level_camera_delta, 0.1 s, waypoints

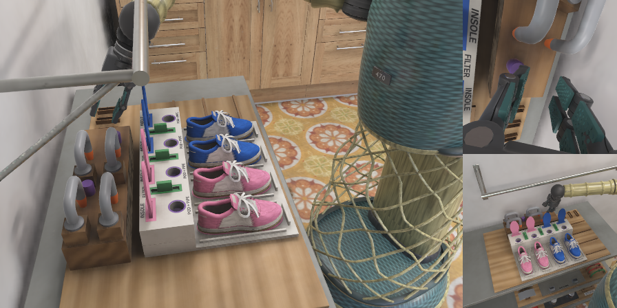R -305 545 855, -45 88 -13, -88 -47 -12, 40. Base. Camera 721, 0 63 78, 100 0 0

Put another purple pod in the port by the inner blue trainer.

R502512499503499490501 B500500500
